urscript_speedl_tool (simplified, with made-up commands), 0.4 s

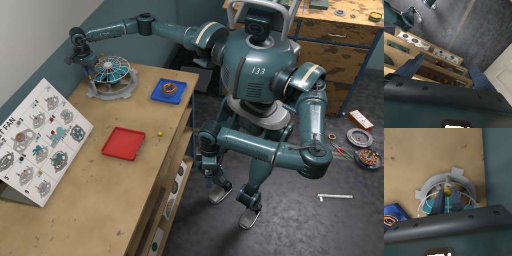R -501 928 1159, 0 100 0, -93 0 36, 15. L 43 919 608, 0 100 1, -4 1 -100, 110. Base. Camera 1065, -1 75 66, 100 2 0

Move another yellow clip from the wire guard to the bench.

right: speedl(in_tool([0.003, -0.003, -0.009, 0.00, 0.00, 0.00]), a=5)
right: rq_move(255)
left: speedl(in_tool([0.000, 0.000, 0.000, 0.00, 0.00, 0.00]), a=5)
left: rq_move(0)
set_base([0.000, 0.000, 0.000])
